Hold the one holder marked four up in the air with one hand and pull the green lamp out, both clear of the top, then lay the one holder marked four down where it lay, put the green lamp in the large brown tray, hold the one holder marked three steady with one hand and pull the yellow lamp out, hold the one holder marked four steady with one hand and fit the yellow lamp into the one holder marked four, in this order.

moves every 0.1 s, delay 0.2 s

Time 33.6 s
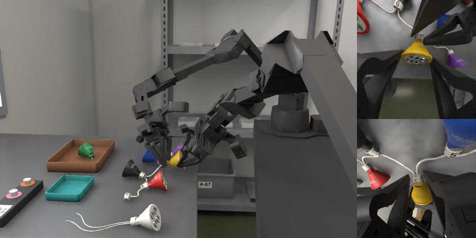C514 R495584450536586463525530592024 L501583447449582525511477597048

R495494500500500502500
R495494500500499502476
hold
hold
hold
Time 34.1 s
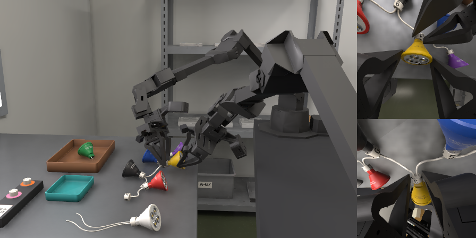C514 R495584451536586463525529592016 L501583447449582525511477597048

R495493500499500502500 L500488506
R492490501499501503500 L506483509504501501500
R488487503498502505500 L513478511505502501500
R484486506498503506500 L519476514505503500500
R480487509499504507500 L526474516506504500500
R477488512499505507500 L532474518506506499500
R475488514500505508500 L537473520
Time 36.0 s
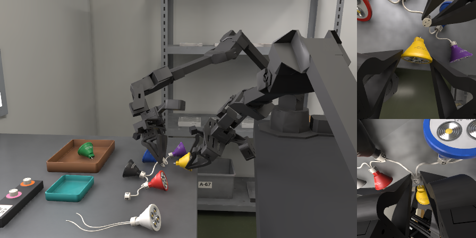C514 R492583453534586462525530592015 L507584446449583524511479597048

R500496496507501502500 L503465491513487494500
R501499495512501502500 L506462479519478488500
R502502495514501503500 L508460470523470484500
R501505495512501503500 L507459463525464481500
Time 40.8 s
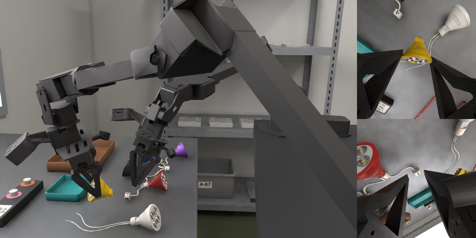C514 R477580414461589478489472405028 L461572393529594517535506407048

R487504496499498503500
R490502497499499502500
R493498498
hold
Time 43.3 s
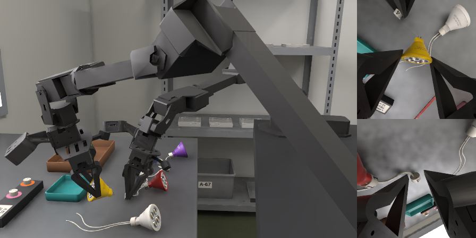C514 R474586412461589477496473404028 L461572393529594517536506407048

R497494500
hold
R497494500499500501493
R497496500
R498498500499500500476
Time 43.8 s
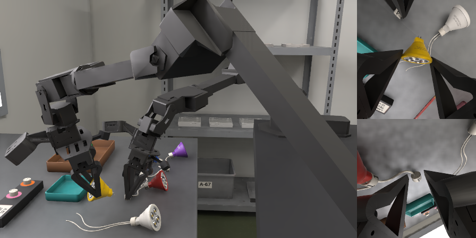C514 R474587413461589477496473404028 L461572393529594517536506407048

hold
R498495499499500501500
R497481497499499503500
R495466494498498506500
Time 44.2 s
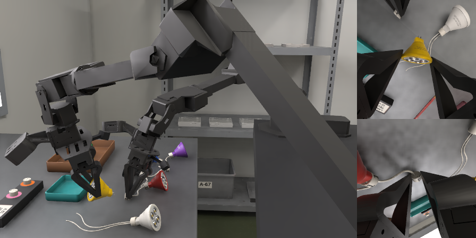C514 R474587413462589477495473404016 L461572393529594517536506407048

R496461493499494510500
R497458493500491514500
R499457492502488519500
R500456492503486522500
R500456491504486523500
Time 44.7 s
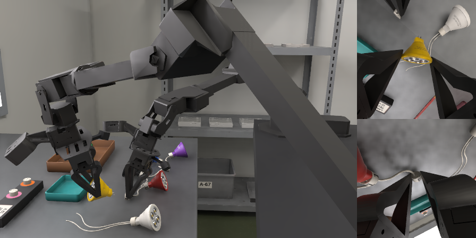C514 R474587413459589478500476403016 L461572393529594517536506407048

R501457491504486524500 L498491503
R501457491505486524500 L499484505504501503500
R501458490506486524500 L500477509507502505500
R501458490507485524500 L501477516511503507500
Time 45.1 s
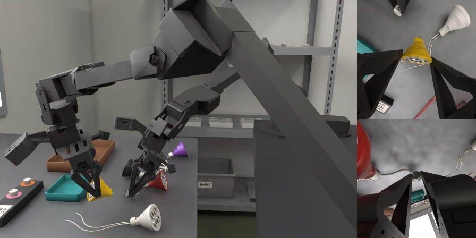C514 R475585413447582478518486403016 L461572393529594517536506407048

R501459490507486523500 L503477523514504509500
R501459490507487522500 L504475529517505512500
R501459490506489520500 L504476532518506514500
R500460491503491516500 L504476531517505513500
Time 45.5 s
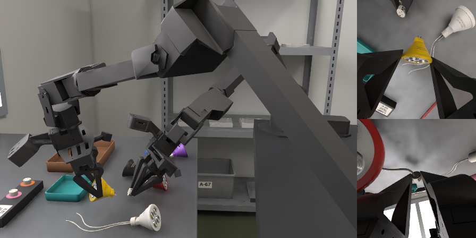C514 R476584412435573479533502406016 L461573395528594521534511407048

R499461492501494511500 L503476527515504512500
L502475520512503509500
L500474513
R497463494496499505500
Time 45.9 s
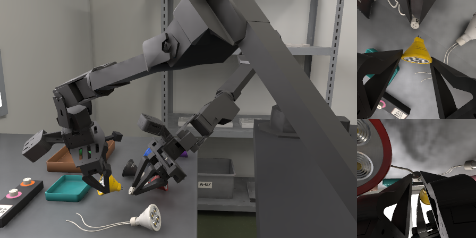C514 R477583411427565478541515410016 L463574403520592533527527407048

R497464494
hold
L498475505504500504500
L500484506501499502500
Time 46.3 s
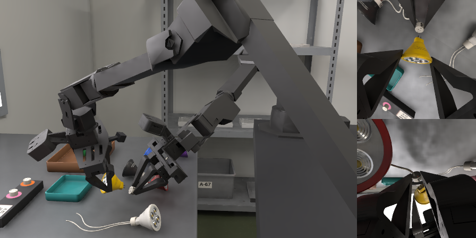C514 R477582411427565478542517411016 L464574405519591536525531408048

L502493508498498499500
L503497509496497498500
L503500508496497498500
L502499506
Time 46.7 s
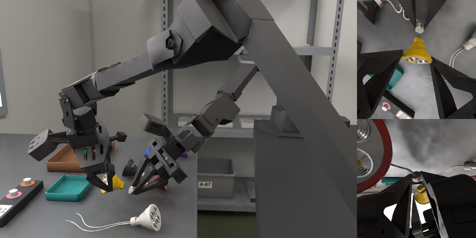C514 R477582411427564478542517411016 L464574406519592535526530408048

hold
hold
hold
L499494505
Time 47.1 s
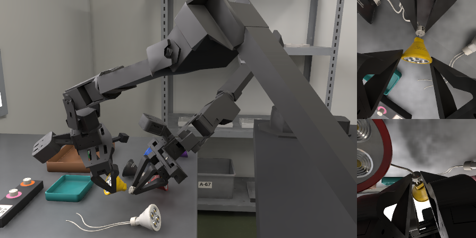C514 R477582411427564478542517411016 L465576407520593531529525408048

L500495505
L500496506
L501496506501500502500
L501496506
L501496505500501502500
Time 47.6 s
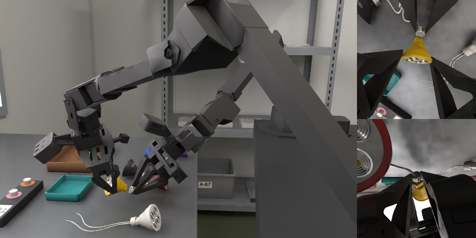C514 R477582411427564478542517411016 L466576407521593531529525408048

hold
L500495504
hold
R497464494
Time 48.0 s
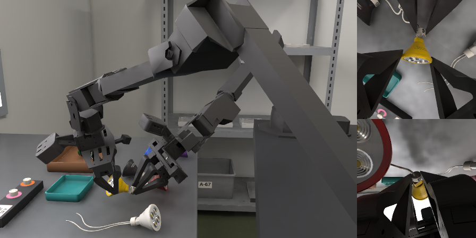C514 R477582411427564478542517411016 L466577407520593530529524407048

L500492505
L500490504
L500487504502500500500
L500486504
L501485504502501500500
hold
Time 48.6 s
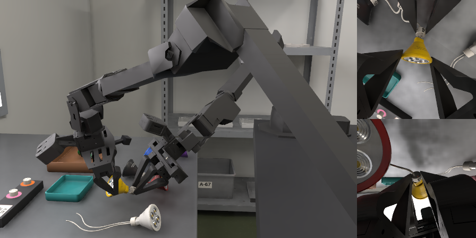C514 R477582411427564478542517411016 L466577407520593530529524407048

L500485505
L500485505502501501500
hold
hold
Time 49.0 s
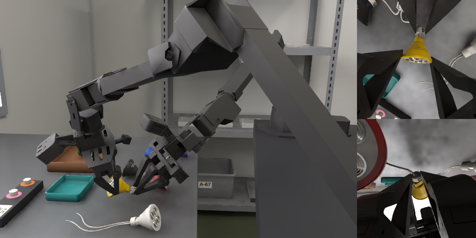C514 R478582410427564478542517411016 L467577407521593529528523407048

L500487505502500501500
hold
hold
R494471496 L501486506503501501500
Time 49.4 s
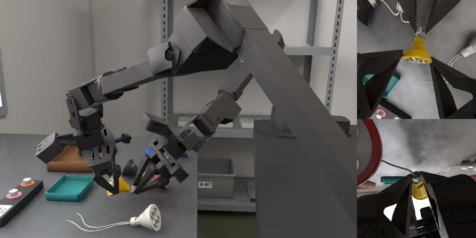C514 R478582410427564478542517411016 L467577407522593529528522407048

R493473496497500504500 L503485507
R491470496 L509487510503502500500
R488465496496500505500 L515489513503503499500
R485458496495500506500 L523492516503504498500
R482451496493500508500 L531495520502505496500
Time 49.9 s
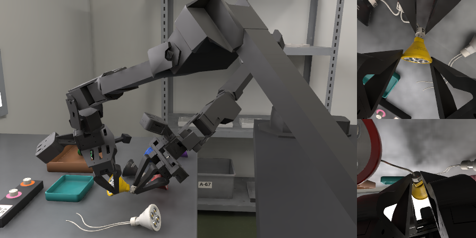C514 R478582410427564478542517411016 L467577407522593529528522407048

R479445496493499509500 L539498523502506495500
R477439496492499510500 L545500526502507494500
R477438496 L547500527
L546500527
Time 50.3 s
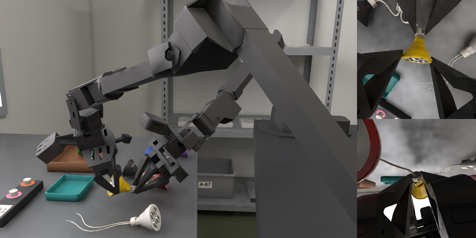C514 R478581410427564478542517411016 L467577407522593529528522407048

hold
R478440497 L541498525
R482451497494500508500 L530494520502505497500
R488463497496500506500 L517490515502503500500
R492472498497500504500 L507487510503502502500
R496479498498500503500 L499484506503500503500
R496480498 L498483505
R497481497 L498483504
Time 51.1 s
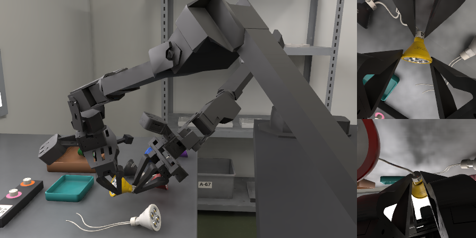C514 R477581410427564478542517411015 L468577407523593529529523407048

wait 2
R498483497498500502500 L494482502503499503500
R499486497499500501500 L491480501
R500489498 L487479499504498504500
R501491498499500500500 L485478497
L484478497
L485478497
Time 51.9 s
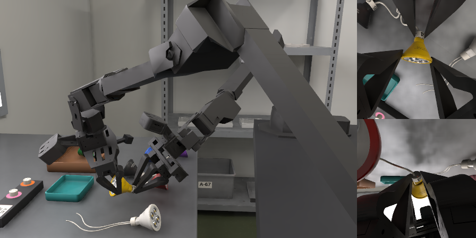C514 R477581410427564478542517411015 L468577407523593530529523407048

R498485497498500501500 L490480500503499503500
R496480497497500502500 L496482503503499502500
R495479496497500503500 L497482503
hold
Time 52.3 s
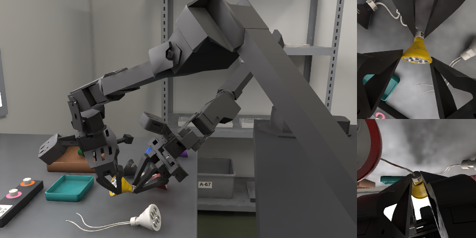C514 R477581410427565478542517411015 L468577407523593530528523407048

hold
L497482504503500502518
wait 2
L496481503
L492471502504500504500
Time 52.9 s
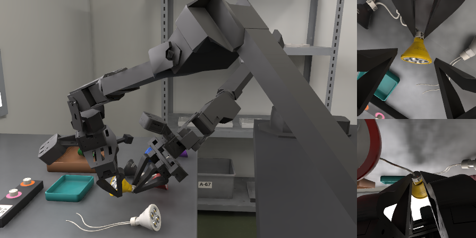C514 R477581410427564478542517411015 L468577407523593530529523407066

L488460500505501505500
L482450496
R496481497497500502500 L478441492506501505500
R495485498497502499500 L479433489
R494490500496504496500 L484428487
R492491502492507491500 L490424487
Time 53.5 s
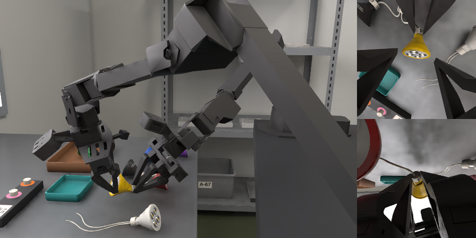C514 R477581410427564478542517411015 L466573406524593530528523407066

R491494503489510487500 L496424488
R492495503487512484500 L498430490
R492494503487513483500 L499438491
R493494502488513484500 L498450494
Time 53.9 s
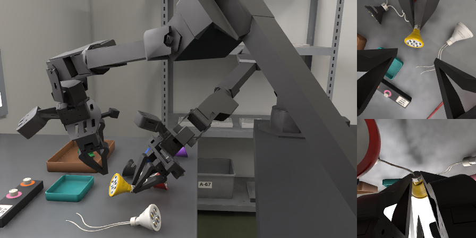C514 R477582411431569478539510408015 L463560401524592530528524407066

R493495502489512486500 L498459496
R494497501492509490500
R494499500494506494500
R495497499 L498469500
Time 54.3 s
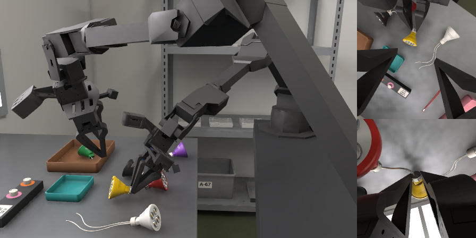C514 R476583412442579478526493404015 L463552399524592531527524407066

R495495498
hold
hold
hold
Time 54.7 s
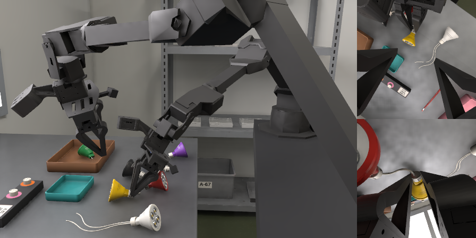C514 R475585413446581478521488403015 L463551399524592531527524407066

R496492499499500502513
hold
hold
hold
hold
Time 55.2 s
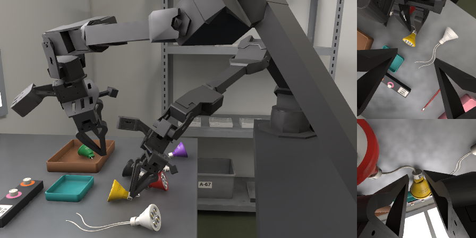C514 R475585413446581478521488403028 L463551399524592531527524407066

hold
R498484498498500502500
R499469496496500503500
R503456498496500504500
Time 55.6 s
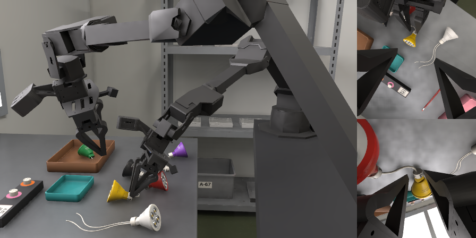C514 R475585413446581478521488403028 L463551399524592531527524407066

R508444500496500504500
R510427500
R512415499
R510411498
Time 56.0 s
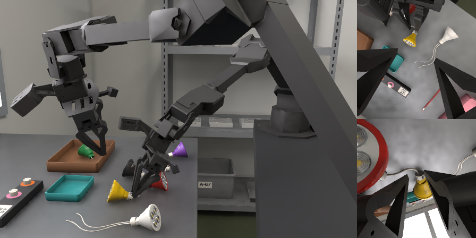C514 R477584414446582479521489403028 L463551399524592531527524407066

R508412497495499504500
R504423497
R501437496494500505500
hold
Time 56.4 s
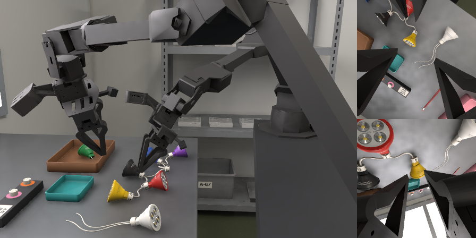C514 R480569415446582479521489403028 L463551399524592531527524407066

R498457495
hold
hold
hold
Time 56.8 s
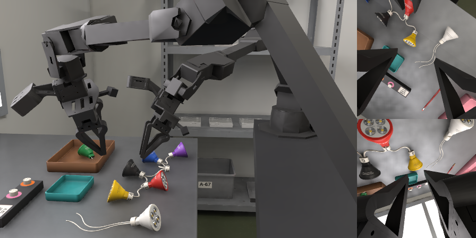C514 R481563415446582478521488403028 L463551399524592531527524407066

hold
hold
hold
hold
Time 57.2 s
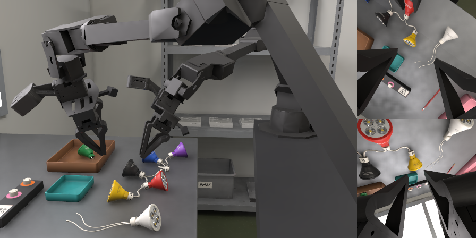C514 R481563415446581478521488403028 L463551399524592531527524407066

hold
hold
hold
hold
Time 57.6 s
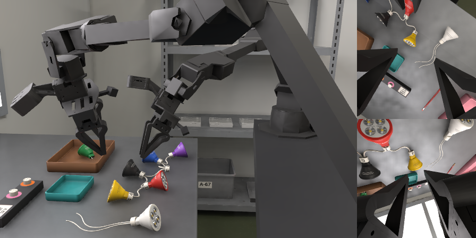C514 R481563415446581478521488403028 L463551399524592531527524407066

done
